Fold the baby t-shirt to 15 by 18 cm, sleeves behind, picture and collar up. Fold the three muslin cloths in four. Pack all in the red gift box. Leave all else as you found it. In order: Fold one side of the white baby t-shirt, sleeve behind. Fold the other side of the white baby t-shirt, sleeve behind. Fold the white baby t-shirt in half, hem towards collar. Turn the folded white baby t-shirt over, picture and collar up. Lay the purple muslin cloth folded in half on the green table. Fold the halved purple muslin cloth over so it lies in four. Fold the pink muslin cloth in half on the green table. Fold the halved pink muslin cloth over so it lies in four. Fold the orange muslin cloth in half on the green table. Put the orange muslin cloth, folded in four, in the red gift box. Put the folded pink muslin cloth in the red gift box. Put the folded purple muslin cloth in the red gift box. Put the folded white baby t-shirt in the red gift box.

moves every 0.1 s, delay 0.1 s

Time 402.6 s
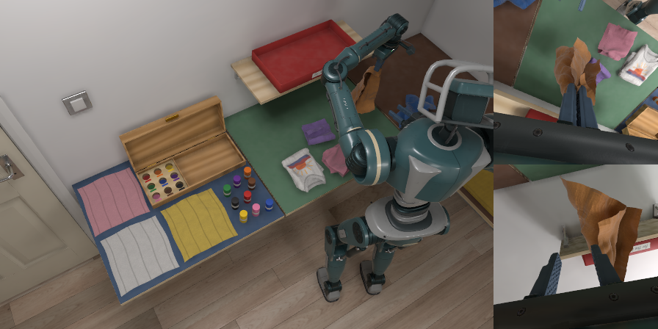C557 R663835542442511581419500441044e761828459 L634788553497600502431500427002e578752506

hold
hold
hold
hold
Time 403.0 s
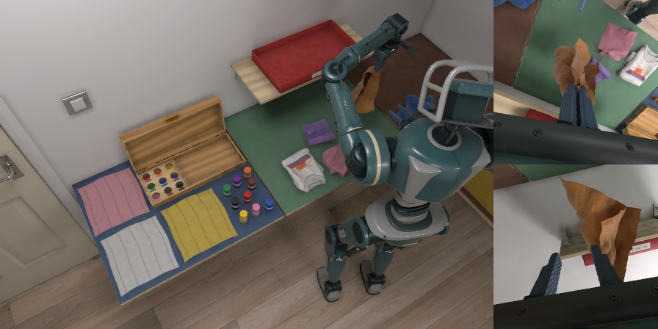C557 R663835542442511581419500441044e761828459 L634788553497600502431500427002e578752506

R499500500500499500500 L501500501500502500500
R499500499 L502500502500506500500
R498500498501499501500 L504499502500509500500
R497500497501499501500 L504498502500511500500
R497501497 L504498503500511500500
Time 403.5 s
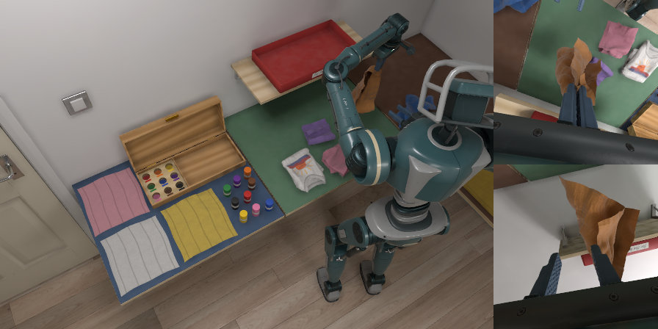C557 R663835541441510580420500441044e761828459 L634788553498600503426500433002e579752506

R497501498500498500500 L504499504500511500500
R497500498501498501500 L505499504500512500500
R497500498 L505498503500512500500
R497500497501499501500 L504498503500512500500
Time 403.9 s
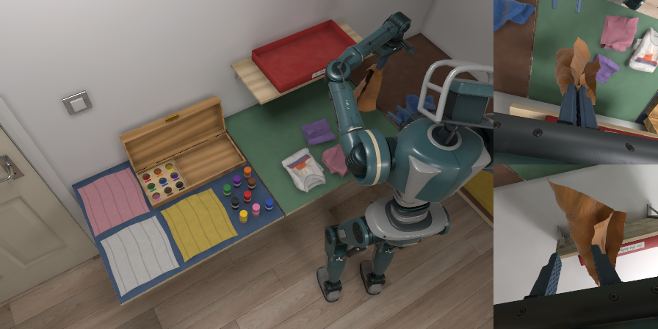C557 R662836540439509579421500439044e760829458 L636787555498600503416500446002e582752507

R497500497501498500500 L504498503500511500500
R497501497 L505499503500511500500
R497501497500498501500 L505499503500512500500
R497500497 L505499503500512500500
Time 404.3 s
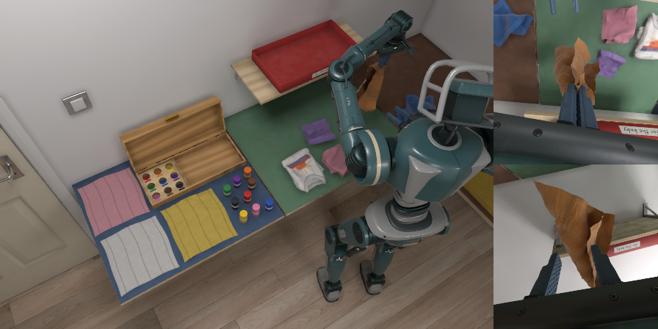C557 R660836539438507578422501437044e759830457 L638786556498600503408500461002e584752507

R498500498501499501500 L504498503500511500500
R497500498 L504498503500512500500
R497500498501498500500 L504498503500512500500
R497500497501498500500 L505499503500511500500e506496500
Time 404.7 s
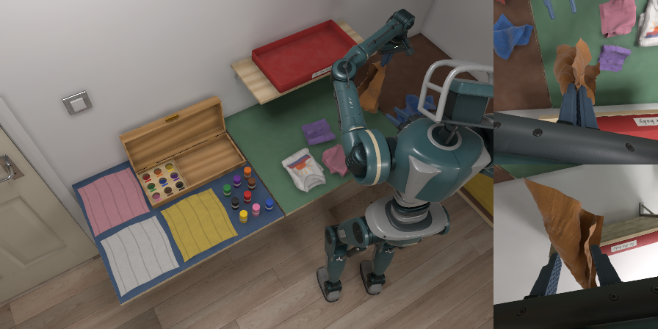C557 R659836538436506577423500436044e758831455 L640786557499600503402500479002e587752508

R498501498 L505499503500511500500
R497501497501499501500 L505498503500512500500
R497500497501498501500 L504498503500512500500
R498500498 L503498503500509500500
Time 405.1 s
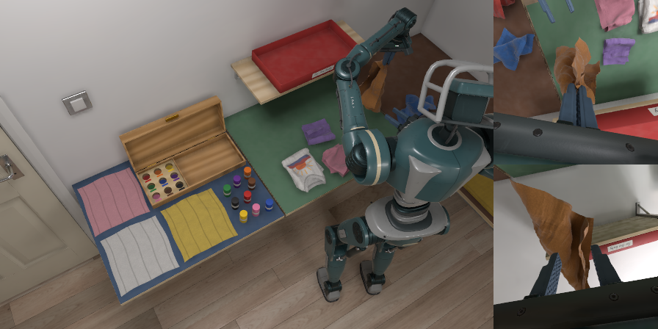C557 R658836537434504575425501434044e757831454 L642785558500600503400500496002e589751508

R499500499 L502499502500506500500
hold
hold
hold
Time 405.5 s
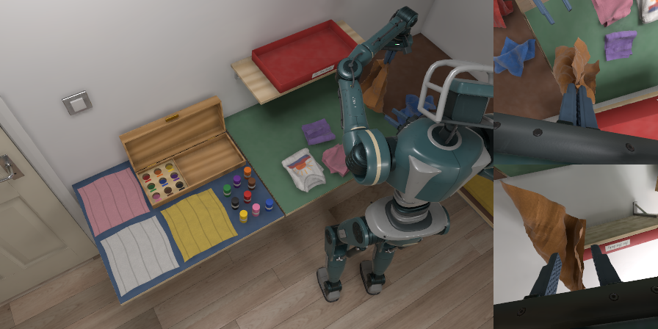C557 R657836536433504574426500433044e757832454 L643785559500600503400500506002e591751508

hold
hold
hold
hold
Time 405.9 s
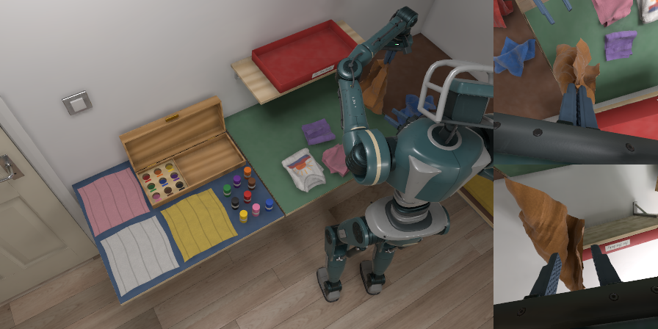C557 R657836536433504574426500433044e757832454 L643785559500600503400500506002e591751508

hold
hold
hold
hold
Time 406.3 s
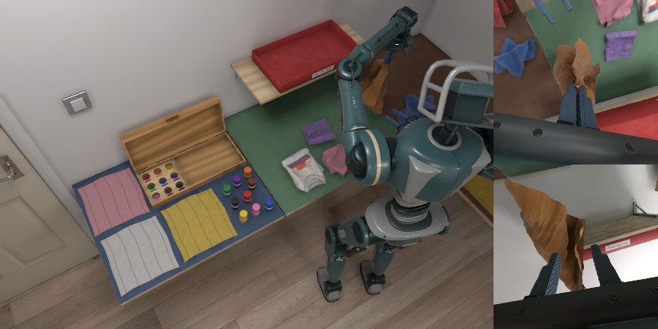C557 R657836536433504574426500433044e757832454 L643785559500600503400500505002e591751508

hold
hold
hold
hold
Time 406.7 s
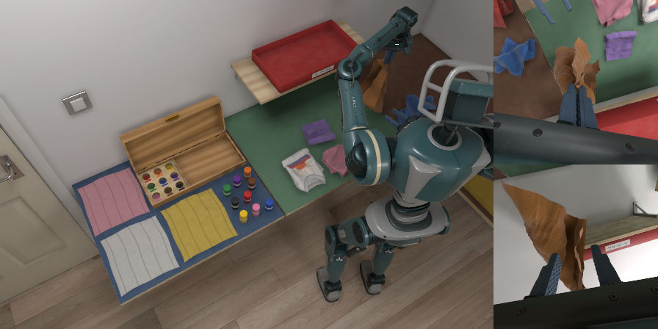C557 R657836536433504574426500433044e757832454 L643785559500600503400500505002e591751508

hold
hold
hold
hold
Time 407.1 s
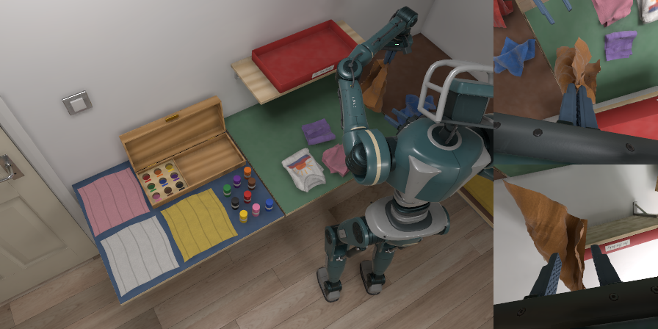C557 R657836536433504574426500433044e757832454 L643785559500600503400500505002e591751508

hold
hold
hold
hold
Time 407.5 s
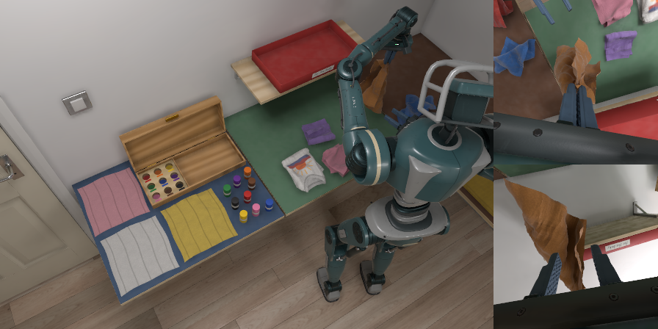C557 R657836536433504574426500433044e757832454 L643785559500600503400500505002e591751508

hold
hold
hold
R496499501497499501489
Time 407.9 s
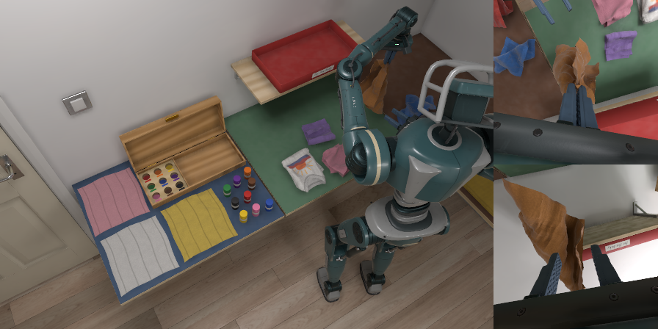C557 R657836536433504574426500433044e757832454 L643785559500600503400500505002e591751508

R493499503493499502500
R490498505489499503500
R489499506487500503500
R488499507488500503500
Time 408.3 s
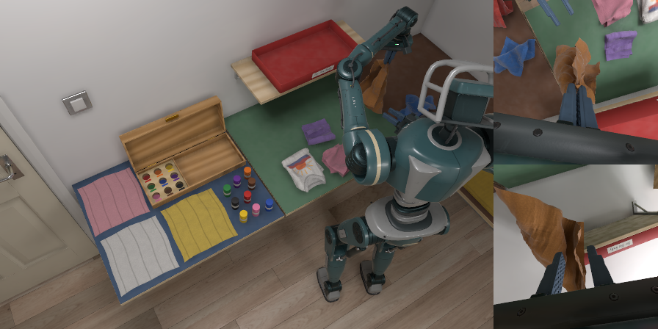C557 R654835538432510573426490433033e758830461 L643785559500600503400500505002e591751508

R488500507490499502500
R488499508493499502500
R489500508496499501500
R489501509
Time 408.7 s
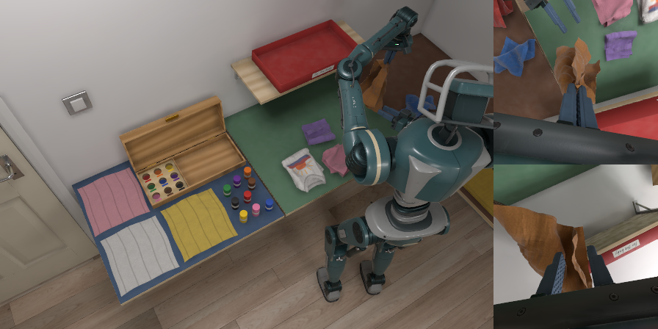C557 R648835541431516571428478435033e757829472 L643785559500600503400500505002e591751508

R489501510
R489501510
R490502510
R491503511
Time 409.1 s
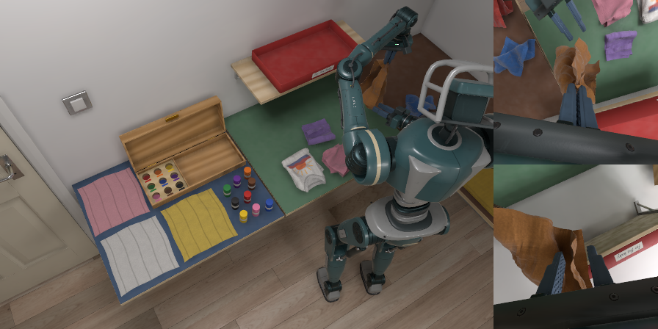C557 R644836546431517570428478434033e752830477 L643785559500600503400500505002e591751508

R491504510
R493503508
R496502506
R498501503
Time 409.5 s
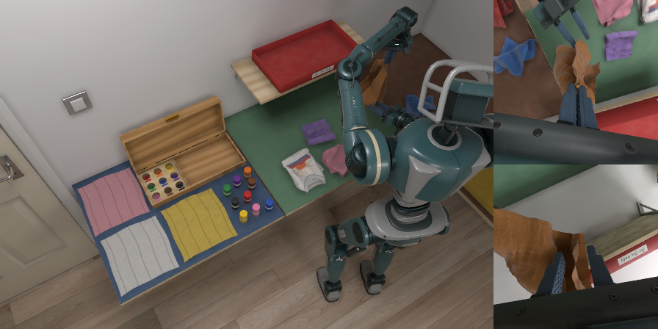C557 R641837550431517570428478434033e748832480 L643785559500600503400500505002e591751508

hold
hold
hold
R499500501500501500489
R498501502
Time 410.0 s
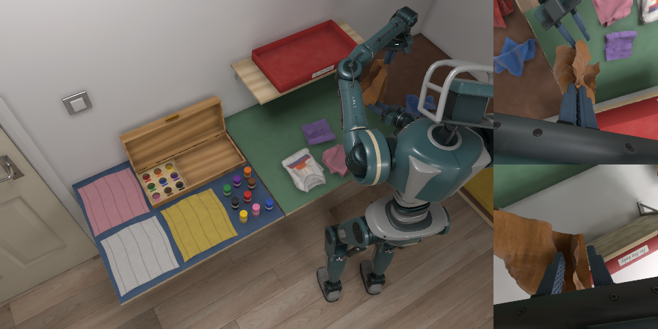C557 R640837550431517570428478434033e747832481 L643785559500600503400500505002e591751508

R498501503
R498500503
hold
hold
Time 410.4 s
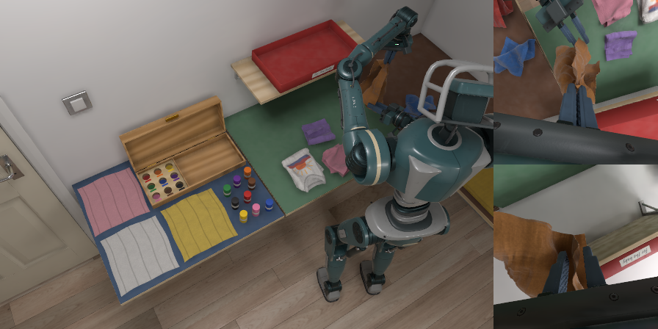C557 R639837551431517571427478435022e746832481 L643785559500600503400500505002e591751508

hold
R500500500500500500478
Re502498503
hold
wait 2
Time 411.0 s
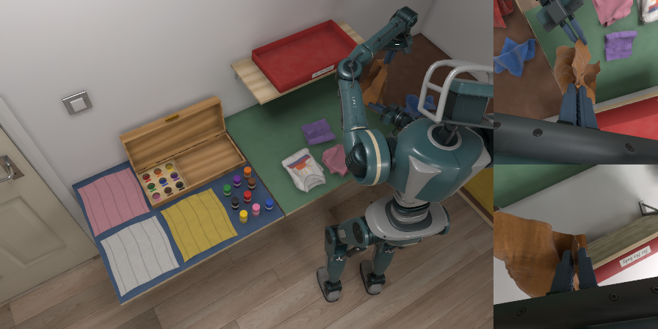C557 R639837551431517571427478435004e746832482 L643785559500600503400500505002e591751508

hold
hold
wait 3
R505499499500501497500 L497500496500498500500
R511499498500501493500 L492500492500495500500
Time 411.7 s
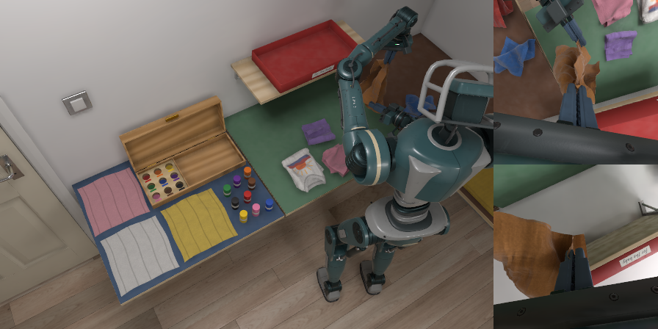C557 R639837551432517571427479435002e746832482 L643785559500600503400500505002e591751508

R517498498499502489500 L488500488500492500500
R521497498498502487500 L487501486500490500500
R522496497497501487500 L488502485500490500500e478495494
R521495498497500487500 L490502484500490500500e480490493
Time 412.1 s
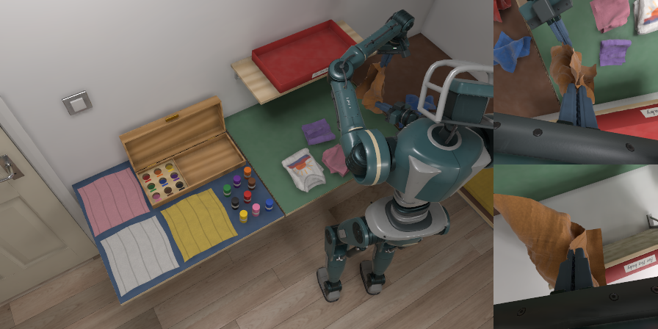C557 R647836550437529572423489437002e753825486 L638785554499600504400500493002e584751507

R521495498495498488500 L493502483499491500500e484493494
R521495499493497488500 L495503483498492499500e485499495
R520494500492496488500 L496505483498492499500
R519493499492494489500 L497505483498493500500
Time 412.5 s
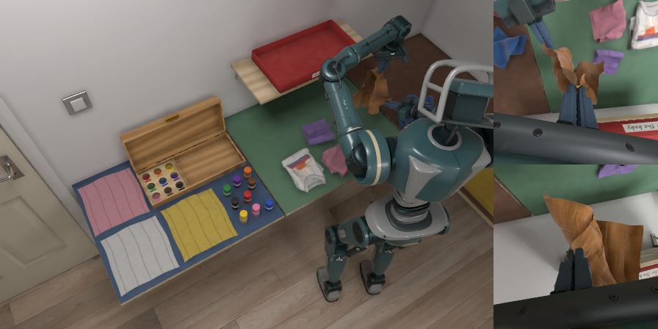C557 R656833549441546567424498435002e761813492 L635786547500600502402500480002e576749505

R518493499492493489500 L499505484498494500500
R517493500492493490500 L501505486498494500500
R516494501493493490500 L502506488498495499500
R516494501494492491500 L502507489498496499500
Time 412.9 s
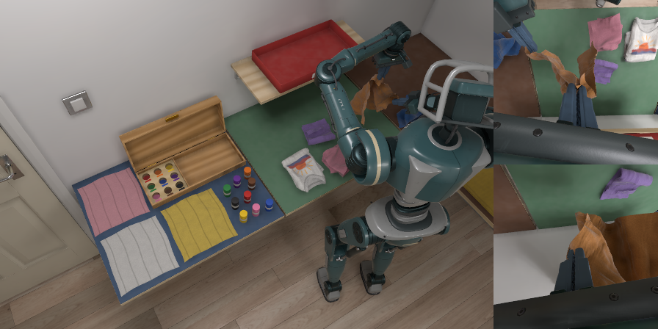C557 R664830549444562554431500428002e767800496 L635789540500600500404500471002e572750504

R515494501494491491500 L502507490
R514493502494490491500 L503506491499497500500
R513493502494490491500 L503507491498497499500
R513493502494490491500 L503508491498498499500
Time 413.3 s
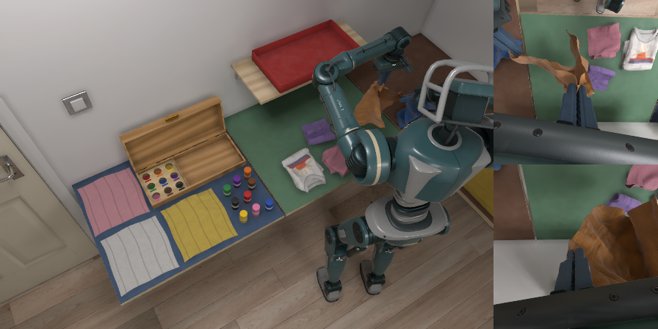C557 R670827549446574541442502419002e770790498 L636791536501600498406500466002e571751504

R513493501494489492500 L502508491498498499500
R512493501495488492500 L503507492498498500500
R511494501496488492500 L503508492499498500500
R510494501496489492500 L504508493499498499500
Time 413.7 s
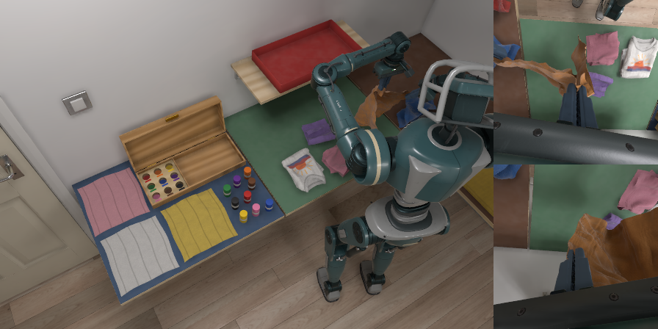C557 R675824550450583525456501410002e770786499 L637795532502600495407500464002e570753504

R509495500497489493500 L503508493499498499500
R508495499498488493500 L504508493498499499500
R508495498498488493500 L504508493498499500500
R508496499498489493500 L505507493499498500500
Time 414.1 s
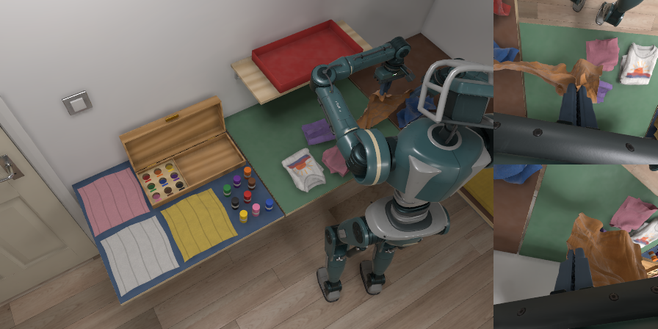C557 R679821549455589513473500404002e768784502 L639798529503600493408500461002e569755504

R508496499499489493500 L505507493499498499500
R507496498500489492500 L504508493
R507496498500489492500 L504508493499499499500
R507497498500488492500 L504508493499498500500
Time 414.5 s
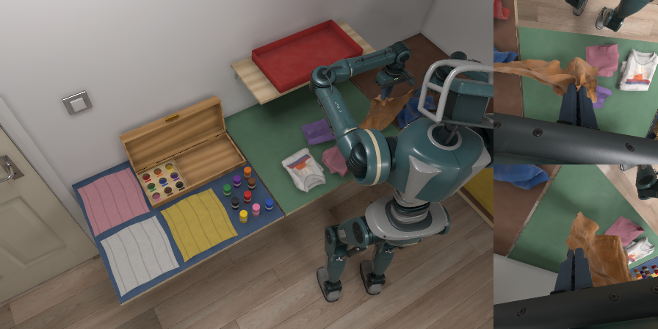C557 R682819549464593505489501401002e766782505 L640802526504600492409500460002e569757504

R507496498500488493500 L504508494499498500500
R507496498500488492500 L504508494499499499500
R506497497501488492500 L504508494499499499500e500501500
R506497497501488492500e495493506 L504508494
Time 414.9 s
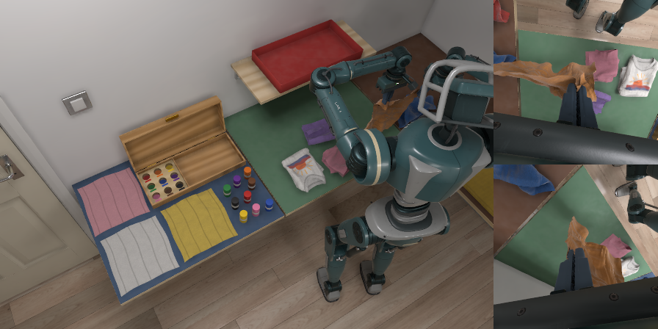C557 R685818547474597499507501400002e763781508 L642805524505599490409500457002e569759505

R506497497501488492500 L504508493499499500500
R505497498502488492500 L505508493
R505498497502488492500 L504509494499499499500
R505497496502488492500 L504508495499499499500
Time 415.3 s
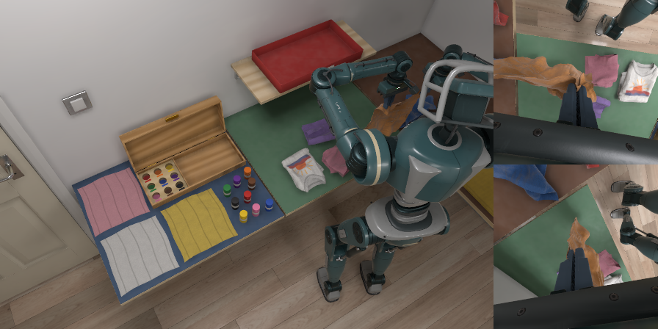C557 R688817546486599498525501403002e761778511 L644809521505599489410500456002e570760505

R504497496502487492500 L504508495
R503498497502488492500 L504508494499500500500
R502499497502490494500 L503507495
R501499498502493496500 L502504497
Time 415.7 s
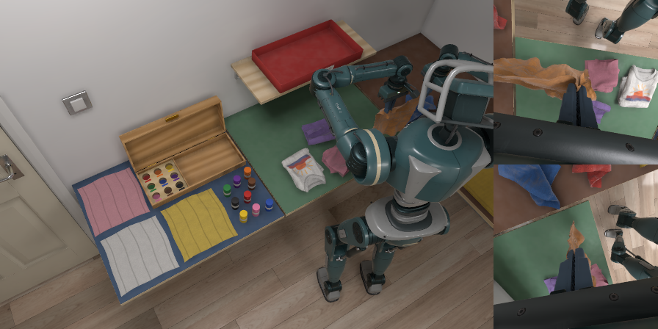C557 R689816545498600499541500409002e758777513 L646812518506599488410500456002e570762506

R501500499 L501502499500499500500
hold
hold
hold
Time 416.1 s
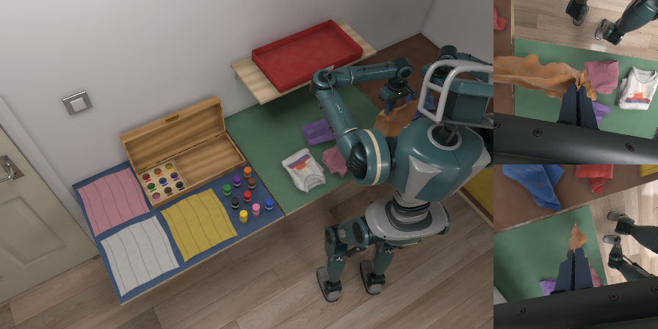C557 R690815544500600500545500411002e757777514 L646813518506599488411500455002e570763506

hold
R500500500500499500500
hold
hold
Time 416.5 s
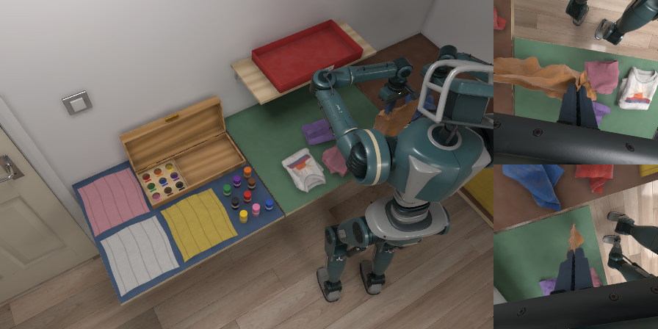C557 R690815544500600500546500411002e757777514 L646813518506599488411500455002e570763506

hold
hold
hold
hold
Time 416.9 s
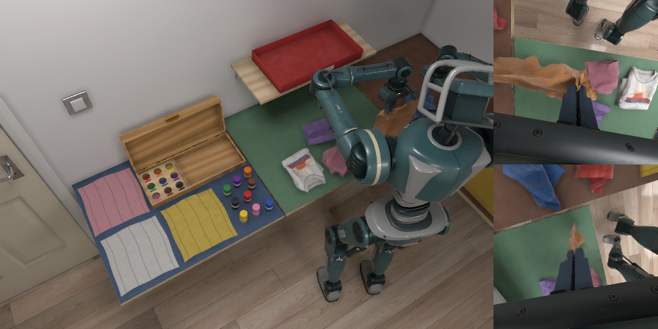C557 R690815544500600500546500411002e757777514 L646813518506599488411500455002e570763506

hold
hold
hold
hold
hold
